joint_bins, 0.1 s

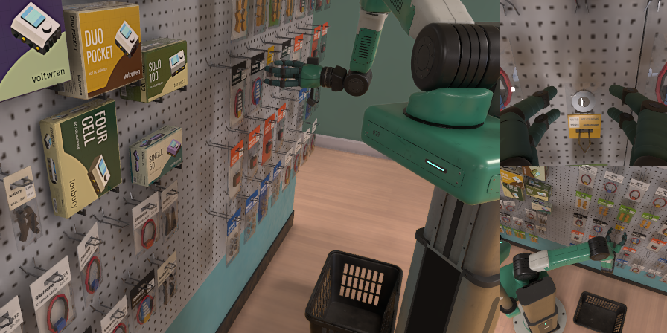R joints 108 66 101 -64 -82 -78, 93 -630 1029, 71 -70 -4, 70 71 0, 72, tips 18 -44 147, 18 44 147, -18 44 147, -18 -44 147. Torso joints 909. Camera 706 590 1345, -37 -83 -42, -92 39 4

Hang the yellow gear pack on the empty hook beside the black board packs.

129 126 141 136 124 118 161 128 128 128 128 128 128 128 128 128 128 128 128 128
